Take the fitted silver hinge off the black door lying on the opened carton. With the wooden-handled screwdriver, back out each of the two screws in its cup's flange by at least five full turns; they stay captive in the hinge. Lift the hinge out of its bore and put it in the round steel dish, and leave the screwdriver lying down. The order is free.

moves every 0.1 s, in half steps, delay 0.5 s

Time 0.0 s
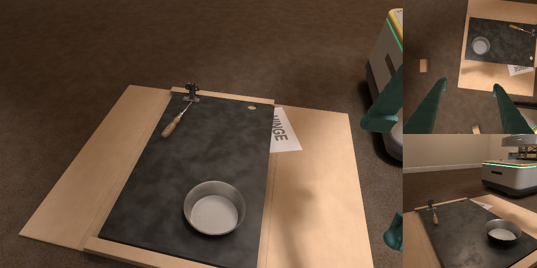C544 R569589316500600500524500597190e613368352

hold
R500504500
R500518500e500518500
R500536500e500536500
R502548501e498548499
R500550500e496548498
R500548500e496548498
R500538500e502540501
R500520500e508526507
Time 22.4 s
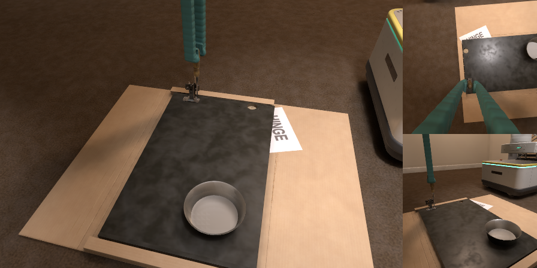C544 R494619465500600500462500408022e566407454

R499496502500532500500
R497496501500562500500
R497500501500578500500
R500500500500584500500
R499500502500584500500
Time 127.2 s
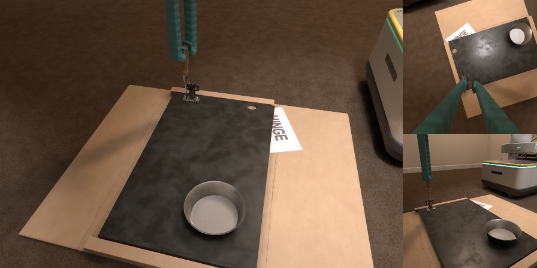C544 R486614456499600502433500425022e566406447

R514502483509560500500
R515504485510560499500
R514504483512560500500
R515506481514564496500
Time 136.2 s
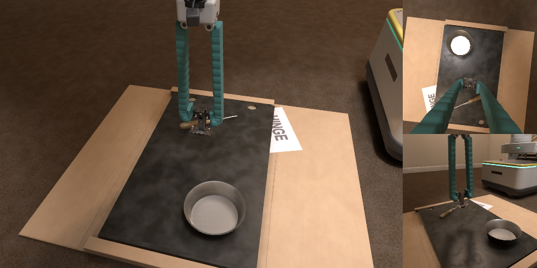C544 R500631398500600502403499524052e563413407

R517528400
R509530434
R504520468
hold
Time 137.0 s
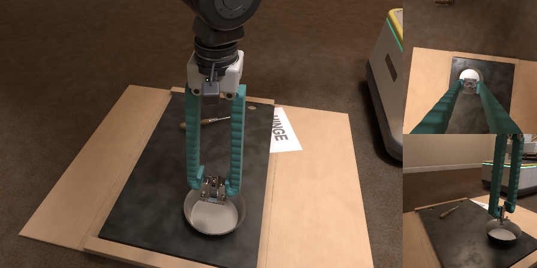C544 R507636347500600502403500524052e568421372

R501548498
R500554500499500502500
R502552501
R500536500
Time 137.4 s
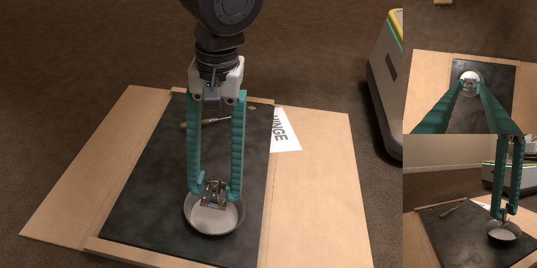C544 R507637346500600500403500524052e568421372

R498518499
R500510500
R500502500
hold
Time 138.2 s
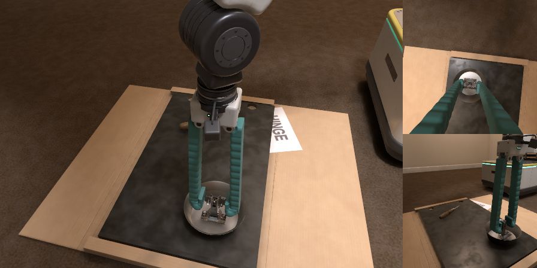C544 R507651346500600500403500524052e563432370

hold
hold
hold
hold
hold
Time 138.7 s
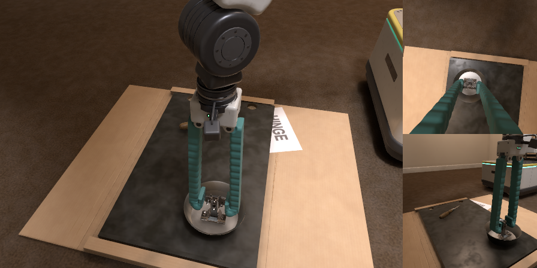C544 R507651346500600500403500524052e563433370

R500488500
R500470500
R500444500500500500513
R502422501
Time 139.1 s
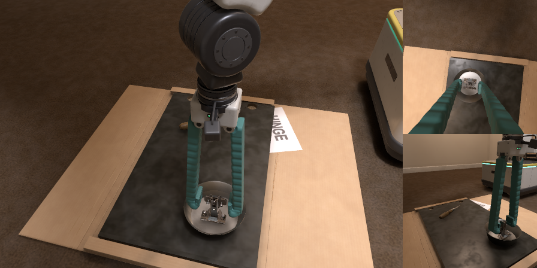C544 R507652346500600500403500524068e563433370

R500402500500500500532
R500394500
R500404500
R500426500
R500456500
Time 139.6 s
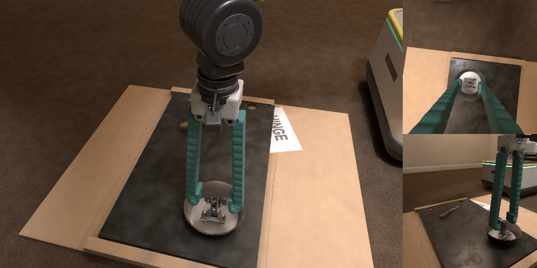C544 R507646346500600500403500524068e565428371

R500480500
hold
hold
hold
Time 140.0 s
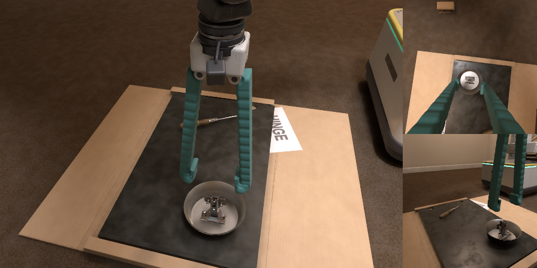C544 R507625346499600499403499524092e573412374

hold
hold
hold
hold
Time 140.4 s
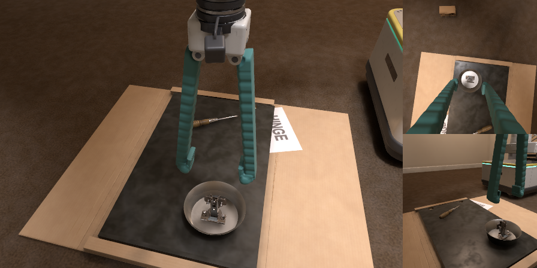C544 R507619346500600500403500524100e576408375

hold
hold
hold
hold
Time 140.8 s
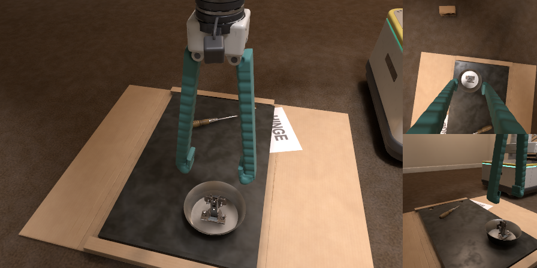C544 R507619346500600500403500524100e576408375

hold
hold
hold
hold
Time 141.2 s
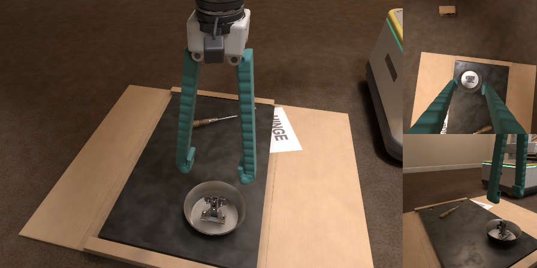C544 R507619346500600500403500524100e576408375

done
